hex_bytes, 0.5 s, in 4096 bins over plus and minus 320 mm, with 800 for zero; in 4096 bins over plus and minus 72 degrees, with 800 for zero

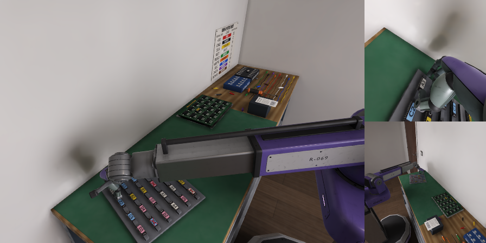R -238 629 493, 4 100 3, -67 0 75, 19, tips 17 21 105, 17 74 105, 6 36 87, -9 31 79, -18 32 70. Base. Camera 654, 1 55 83, 100 -2 0

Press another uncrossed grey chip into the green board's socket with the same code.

8067FB83E800800800CBC800800800800800800800800800800800800800800800800800800
